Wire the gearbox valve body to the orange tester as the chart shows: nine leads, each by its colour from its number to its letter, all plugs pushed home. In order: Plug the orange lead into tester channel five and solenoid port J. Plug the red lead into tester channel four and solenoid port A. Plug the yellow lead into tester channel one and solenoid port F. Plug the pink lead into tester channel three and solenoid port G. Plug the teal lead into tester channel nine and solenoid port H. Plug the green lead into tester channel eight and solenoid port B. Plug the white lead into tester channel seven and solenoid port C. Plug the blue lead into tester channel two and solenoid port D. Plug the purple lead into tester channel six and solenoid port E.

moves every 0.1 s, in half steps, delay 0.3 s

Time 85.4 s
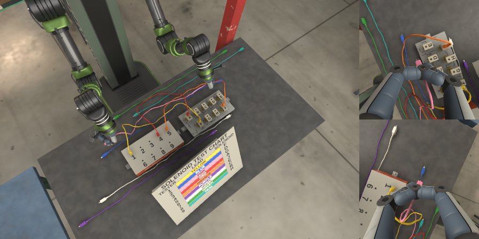C567 R429746322479595477410491543000t500487646i512479598m488507642e397753396 L546746395529595512513509401000t500514646i512522598m488494642e493750459

R610504520528494458500 L502508418470506540500
R598532518528494458500 L502536430470506540500
R586558516528494460500 L502560442470506540500
R566586512530494460500 L502586458470506540500
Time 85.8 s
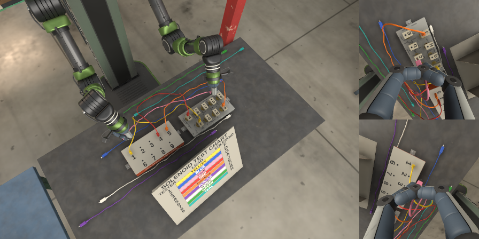C567 R449740325500600492408504540000t500487646i512479598m488507642e402746390 L545739379509599496509495401000t500514646i512522598m488494642e501741453

R546606508528496460500 L502602472472506540500
R526614504526496462500 L502606486474504536500
R510608502522498468500 L502598494476502532500
R502586502518500476500 L502578502482500524500
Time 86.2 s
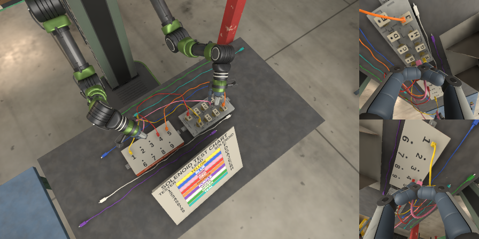C567 R464747328521597508409517538000t500487646i512479598m488507642e402747391 L545747369487597481508482402000t500514646i512522598m488494642e505739455

R498560502512500482500 L500554502488500518500
R498534502 L500530504
L500514502496500504500
R498506500
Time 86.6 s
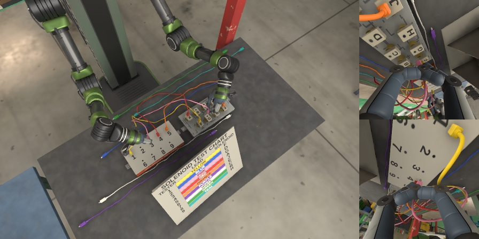C567 R468764329538590521412528540000t500487646i512479598m488507642e396752395 L545762366469590469510471405000t500514646i512522598m488494642e505744461

hold
hold
hold
R498502502 L498502500508500504500
